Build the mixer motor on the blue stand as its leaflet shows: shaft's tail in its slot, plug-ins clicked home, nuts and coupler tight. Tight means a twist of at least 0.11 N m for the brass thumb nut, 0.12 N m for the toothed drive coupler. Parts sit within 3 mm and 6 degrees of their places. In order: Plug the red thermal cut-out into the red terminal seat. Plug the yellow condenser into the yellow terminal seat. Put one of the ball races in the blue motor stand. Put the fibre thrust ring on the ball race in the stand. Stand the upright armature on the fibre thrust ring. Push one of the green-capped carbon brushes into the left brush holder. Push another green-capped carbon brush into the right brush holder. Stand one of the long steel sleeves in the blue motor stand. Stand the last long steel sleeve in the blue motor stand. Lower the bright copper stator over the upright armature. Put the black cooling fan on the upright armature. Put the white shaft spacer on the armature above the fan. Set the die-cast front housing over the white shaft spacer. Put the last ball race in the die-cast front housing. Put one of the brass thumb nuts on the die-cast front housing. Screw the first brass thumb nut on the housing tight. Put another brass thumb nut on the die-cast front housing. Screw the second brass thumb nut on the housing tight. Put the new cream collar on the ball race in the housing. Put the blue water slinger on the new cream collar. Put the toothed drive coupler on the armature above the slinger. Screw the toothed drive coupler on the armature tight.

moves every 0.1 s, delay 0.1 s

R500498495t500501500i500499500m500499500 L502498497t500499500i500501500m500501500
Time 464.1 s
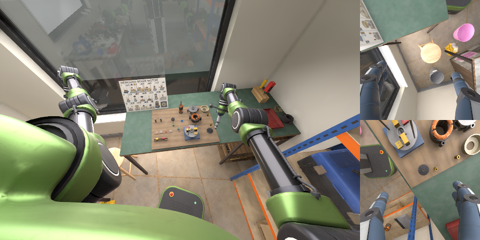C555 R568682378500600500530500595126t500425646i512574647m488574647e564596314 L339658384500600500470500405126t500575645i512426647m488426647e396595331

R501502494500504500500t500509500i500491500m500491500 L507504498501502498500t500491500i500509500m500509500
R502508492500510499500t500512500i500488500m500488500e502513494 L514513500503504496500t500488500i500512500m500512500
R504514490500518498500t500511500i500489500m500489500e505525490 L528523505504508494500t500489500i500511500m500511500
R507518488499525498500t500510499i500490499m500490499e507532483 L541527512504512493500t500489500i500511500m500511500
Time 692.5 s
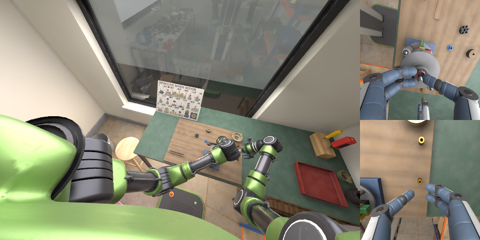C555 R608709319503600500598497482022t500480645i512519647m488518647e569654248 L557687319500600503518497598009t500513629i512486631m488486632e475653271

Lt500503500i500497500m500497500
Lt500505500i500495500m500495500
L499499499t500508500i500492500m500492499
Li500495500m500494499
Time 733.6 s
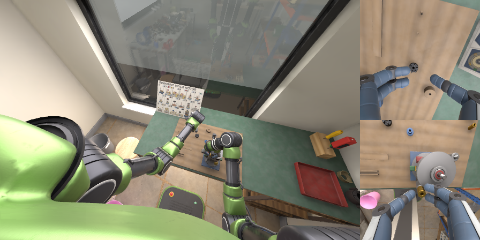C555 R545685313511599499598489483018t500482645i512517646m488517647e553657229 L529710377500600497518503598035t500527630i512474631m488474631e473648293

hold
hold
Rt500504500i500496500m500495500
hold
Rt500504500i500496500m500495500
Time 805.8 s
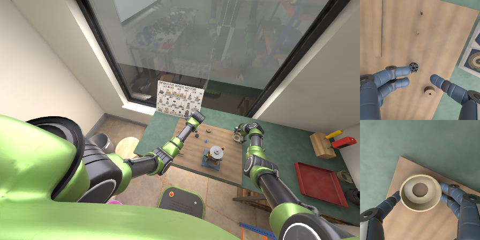C555 R619727364501600497521497402071t500456645i512545647m488544647e582636279 L529710377500600497518503598035t500527630i512474631m488474631e472648292

hold
hold
R499495498
R499489498
R498477497
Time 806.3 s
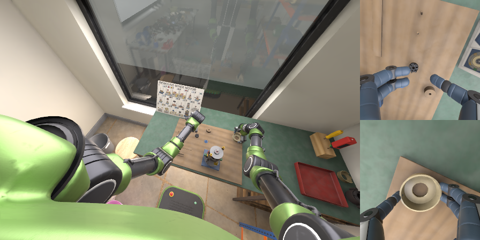C555 R619727363501600497521497402071t500457645i512545647m488544647e582636278 L529710377500600497518503598035t500527630i512474631m488474631e472648292

R495464496
R488451491
R481442486
R474440480
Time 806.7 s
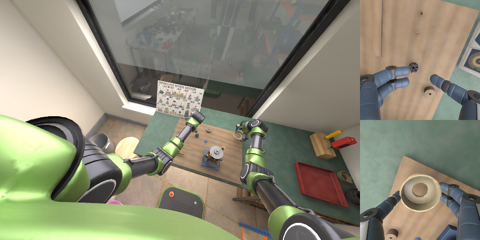C555 R616714362501600497521497402071t500457645i512545647m488544647e579641273 L528710377500600497518503598035t500527630i512474631m488474631e472648292

R468441476
R463445472
R459449470
R457453468
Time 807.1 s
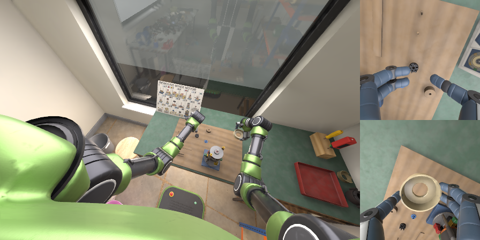C555 R606694354501600498521497402071t500457645i512545647m488544647e571648262 L529710377500600497518503598035t500527630i512474631m488474631e472648292

R454456466
R453459465
R451463463
R449467462
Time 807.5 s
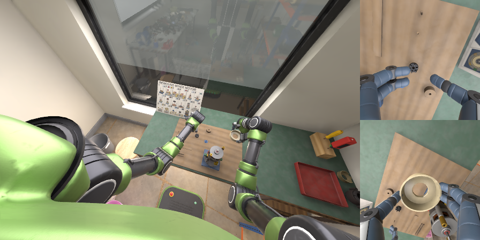C555 R591679343501600498521497402071t500457645i512545647m488544647e564653253 L529710377500600497518503598035t500527630i512474631m488474631e473648292

R447470461
R446475461
R446481460
R449493462
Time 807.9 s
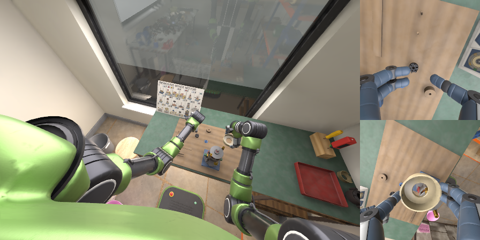C555 R573669330501600498521497402071t500457645i512545647m488544647e557656243 L529710377500600497518503598035t500527630i512474631m488474631e473648293

R454504466
R467514476
R480518486
R491518494
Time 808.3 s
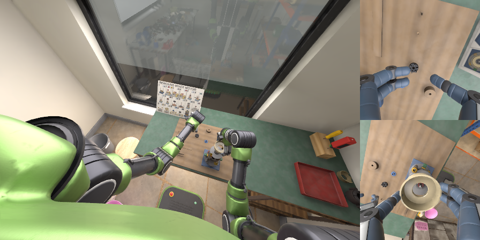C555 R559671320501600497521497402071t500457645i512545647m488544647e554657231 L529710377500600497518503598035t500527630i512474631m488474631e473648293

R497514498
R499509499
R499505499
R499503498
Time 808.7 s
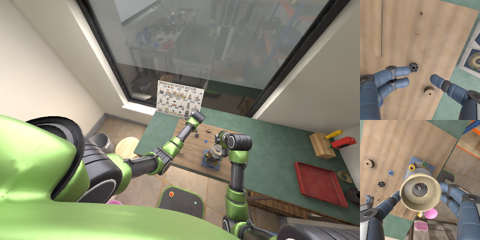C555 R557675319501600497521497402071t500457645i512545647m488544647e553657226 L529710377500600497518503598035t500527630i512474631m488474631e473648293

R499501498
hold
hold
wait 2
R500500500
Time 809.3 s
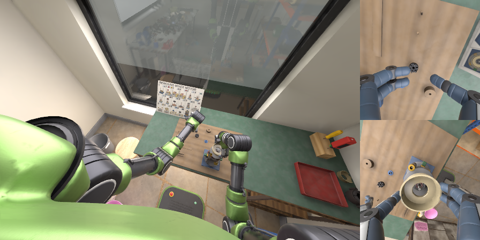C555 R557676319501600497521497402071t500457645i512545647m488544647e553657226 L529710377500600497518503598035t500527630i512474631m488474631e473648293

hold
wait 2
R499503499
R499506499500500499500
R499508499
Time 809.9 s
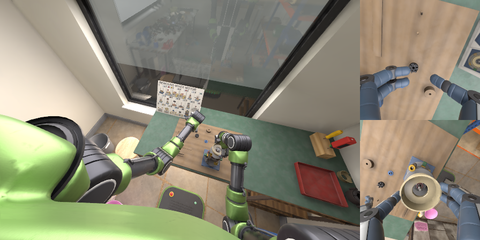C555 R558677319501600497521497402071t500457645i512545647m488544647e553657226 L529710377500600497518503598035t500527630i512474631m488474631e473648293

R500508499
R500508499
R500508499
R499508499
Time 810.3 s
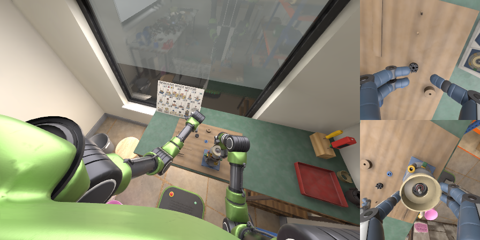C555 R558680319502600497521496402071t500457645i512545647m488544647e553657225 L529710377500600497518503598035t500527630i512474631m488474631e473648293

R499507499
R499507499
R499507499
R500507499
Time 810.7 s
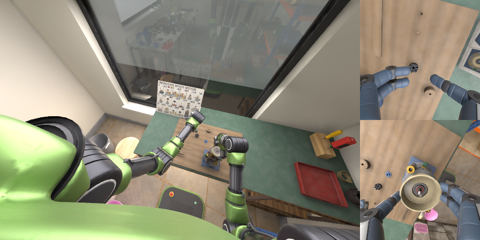C555 R558683319502600497521496402071t500457645i512545647m488544647e553657223 L529710377500600497518503598035t500527630i512474631m488474631e473648293

R500505499
R500503499
hold
hold
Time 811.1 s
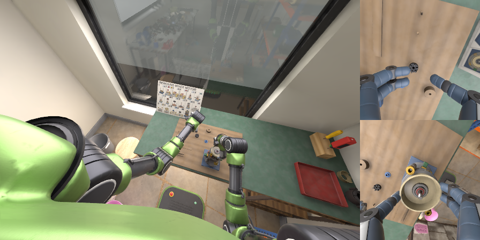C555 R558685319502600497521496402071t500457645i512545647m488544647e553657223 L529710377500600497518503598035t500527630i512474631m488474631e473648293

hold
Rt500509499i500493499m500492499
Rt500501500i500500501m500500501
Rt500499500i500502500m500502500
Rt500498500i500503500m500503500
Rt500497500i500503500m500503500
Rt500491500i500507500m500507500
Rt500491500i500505500
Rt500494500
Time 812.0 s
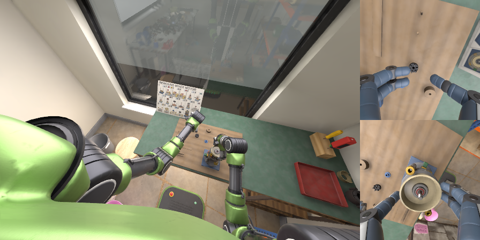C555 R558685319502600497521496402081t500451645i512550647m488549647e553657222 L529710377500600497518503598035t500527630i512474631m488474631e473648293

Rm500502499
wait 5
R499497499
R499493499
R499486499
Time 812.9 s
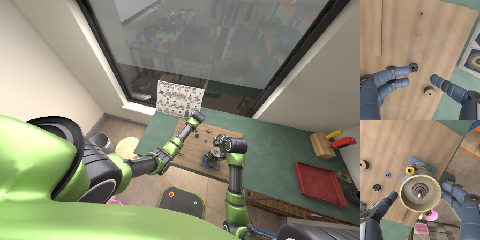C555 R558684319502600497521496402090t500446645i512553647m488553646e553657223 L529710377500600497518503598035t500527630i512474631m488474631e473648293

R499480499
R504475503500498500500
R513473511500493500500
R524483521500489500500
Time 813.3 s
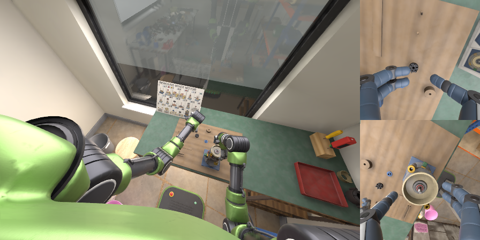C555 R558679319502600497522497402090t500446645i512553647m488553646e553657225 L529710377500600497518503598035t500527630i512474631m488474631e473648293

R535501530500485500500
R540519535500483500500 L504500496500502500500
R542531536500482500500 L511501491500506500500
R541536535500481500500 L520505482500511500500
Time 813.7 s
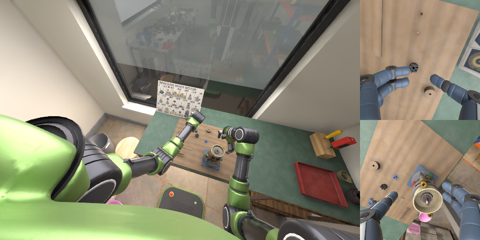C555 R568677328502600497537496407090t500446645i512553647m488553646e556657237 L529710377500600497519503598035t500527630i512474631m488474631e473648293

R540539534500481500500 L529510474500517500500
R538541533501481500500 L536515468500522500500
R537542532501481500500 L539519467500524500500
R535541531501482500500 L537520469500524500500
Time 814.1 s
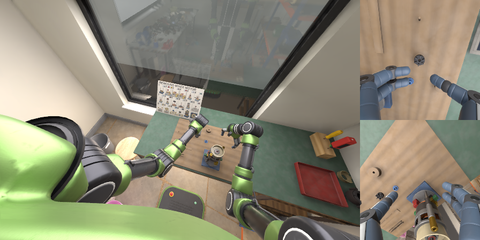C555 R582691341502600496557496418090t500446645i512553647m488553646e561654249 L538713369499600497536503593035t500527630i512474631m488474631e474648290

R533539529501484500500 L533520472500521499500
R527534524501487500500 L526519477500518499500
R521526518501490500500 L518517483500513499500
R513517512501493500500 L510513489500508499500
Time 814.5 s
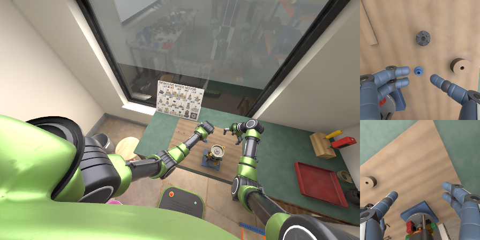C555 R594705351502600497572497431090t500446645i512553647m488553646e569649262 L550720359498600498559503581035t500527630i512474631m488474631e478648288

L505507494500504499500
hold
hold
R499499499
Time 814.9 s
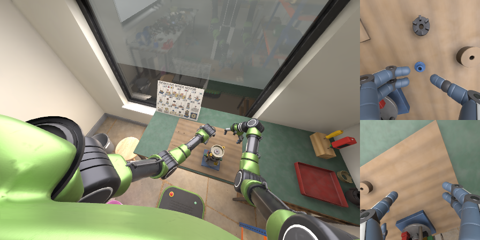C555 R598710354502600498576497435090t500446645i512553647m488553646e572647266 L553724357498600498565503576035t500527630i512474631m488474631e479647288

hold
L499500500
L499506499
L499513499
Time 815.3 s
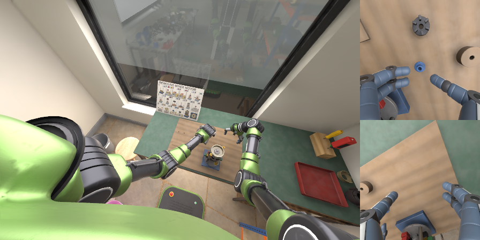C555 R598710354502600498576497435090t500446645i512553647m488553646e572647266 L553724357498600498565503576035t500527630i512474631m488474631e479647288

L498517499
L498517499
L498514499500500500500
L499511499
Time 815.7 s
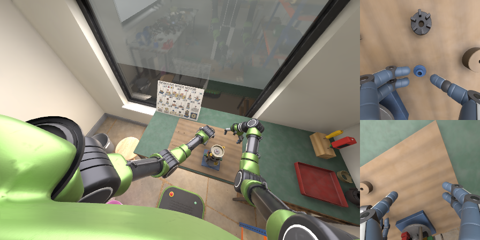C555 R598710354502600498576497435090t500446645i512553647m488553646e572647266 L553730357498600498565503576035t500527630i512474631m488474631e480647289

L499507499
L499505499
L499503499
L499502499
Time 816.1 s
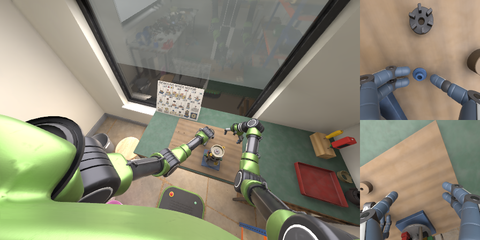C555 R598710354502600498576497435090t500446645i512553647m488553646e572647266 L553733357498600498565503576035t500527630i512474631m488474631e481646290

L499500500500500500500
hold
hold
L499500499
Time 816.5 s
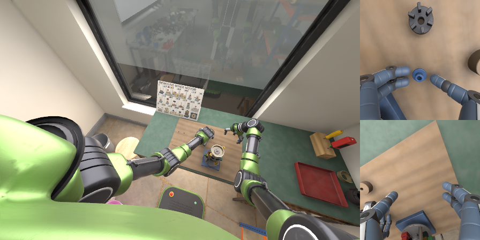C555 R598710354502600498576497435090t500446645i512553647m488553646e572647266 L553733357498600497565503576035t500527630i512474631m488474631e482646291

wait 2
L499499499t500495500i500506500m500505500
hold
Lt500495500m500505500
Lt500495500i500506500m500505500
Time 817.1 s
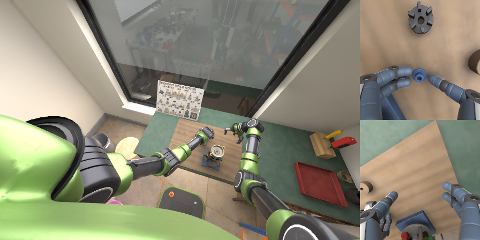C555 R598710354502600498576497435090t500446645i512553647m488553646e572647266 L553733357498600497565503576027t500523630i512479631m488478631e482645291

Lt500495500i500506500m500505500
Lt500495500i500506500m500505500
Lt500495500i500506500m500505500
Lt500495500i500501500m500505500
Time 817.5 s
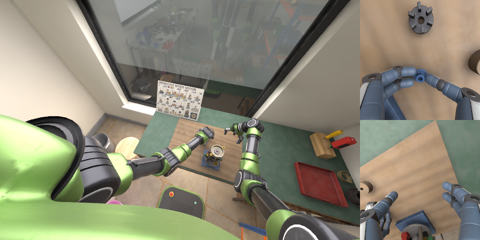C555 R598710354502600498576497435090t500446645i512553647m488553646e572647266 L553733357498600497565503576016t500517630i512485631m488483631e482645291

Lt500497500m500500499
Lt500498498i500504498m500501499
Lt500497498i500506497m500501499
Lt500497498
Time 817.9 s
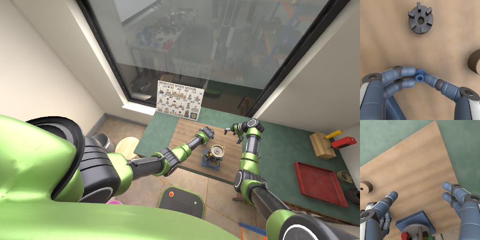C555 R598710354502600498576497435090t500446645i512553647m488553646e572647266 L553733357498600497565503576014t500516630i512484632m488486630e482645291

Li500506497m500502499
hold
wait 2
Rt500509500i500493500m500491500 L499496499
Rt500512500i500489500m500487500 L499490499
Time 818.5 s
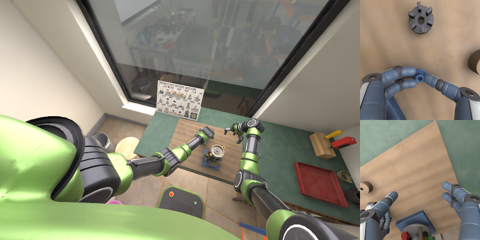C555 R598710354502600498576497435090t500446645i512553647m488553646e572647266 L553733357498600497565503576013t500516630i512484632m488488629e482645291

Rt500512500i500489500m500487500 L499477499
Rt500512500i500489500m500488500 L499464498501500501500i500501500
Rt500512500i500488500m500488500 L500450496502500502500
Rt500511500i500488500m500490500 L500440494502500503500
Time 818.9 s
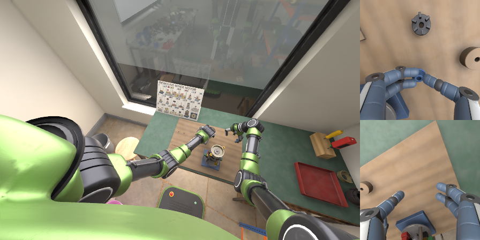C555 R598710354502600498576497435060t500461645i512539647m488538646e572647266 L553725356498600498565503576008t500513629i512489629m488487629e480647289

Rt500507499i500495499m500495499 L500434491
Rt500502500i500497500m500498500 L500433487i500501500
Rt500507499i500494499m500495500 L501433483499500500500m500501500
Rt500515496i500487497m500488498 L502435478498500498500t500498499
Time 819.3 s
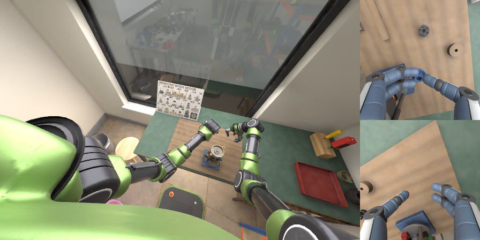C555 R598710354502600498576497435044t500470645i512531647m488530646e572647266 L553703354496600500564503576008t500513629i512490630m488487629e477649285

Rt500503500i500497500m500498500 L502438470497500498500i500501500m500502500
Rt500494502i500503501m500503501 L503442462
Rt500491502 L505450453
L506461446i500502499m500502499
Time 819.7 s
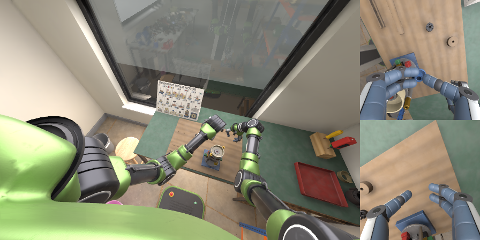C555 R598710354502600498576497435037t500473645i512527646m488527646e572647266 L554682343498600498564503576007t500513628i512490630m488488630e477650282

Rt500498500 L506478443
L506493444
L504506456i500501500
L503513470t500498500
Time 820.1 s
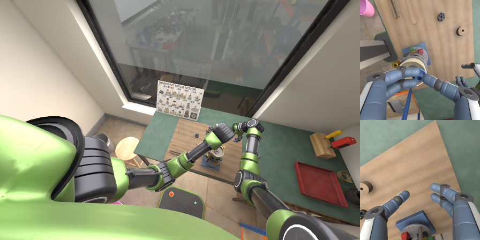C555 R598710354502600498576497435041t500470645i512529647m488529647e572647266 L556674325498600498564503576006t500513628i512491629m488488630e476652276

L501511485t500499500
hold
L499502498
hold
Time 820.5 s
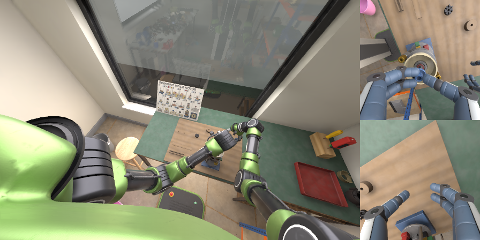C555 R598710354502600498576497435042t500470645i512529647m488529647e572647266 L557678319498600497564503576006t500513629i512490630m488488630e474653273

hold
hold
L499504500
L500509500
L500511500
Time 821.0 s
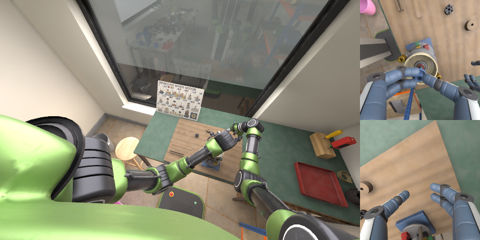C555 R598710354502600498576497435042t500470645i512529647m488529647e572647266 L557678319498600497564504576006t500513629i512490630m488488630e474653273

L500510500
L499507499
L499506499
hold
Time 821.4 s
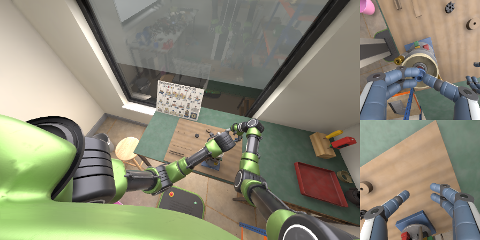C555 R598710354502600498576497435042t500470645i512529647m488529647e572647266 L557682319498600497565504576006t500513629i512490630m488488630e473653272

hold
hold
hold
L498503499
L499507499
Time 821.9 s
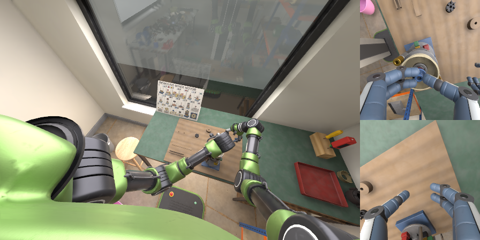C555 R598710354502600498576497435042t500470645i512529647m488529647e572647266 L557683319498600497564504576006t500513629i512490630m488488630e473653272

L499508499
L499507499
hold
hold
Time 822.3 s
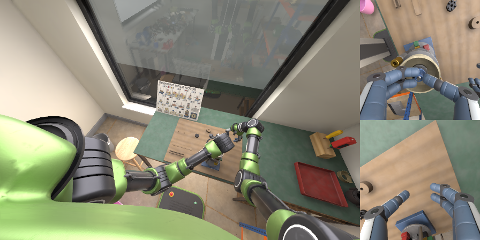C555 R598710354502600498576497435042t500470645i512529647m488529647e572647266 L558685319498600497564504576006t500513629i512490630m488488630e472653272

hold
hold
Lm500501500
Lt500501500i500501500m500501500
Lt500502500i500498500m500498500
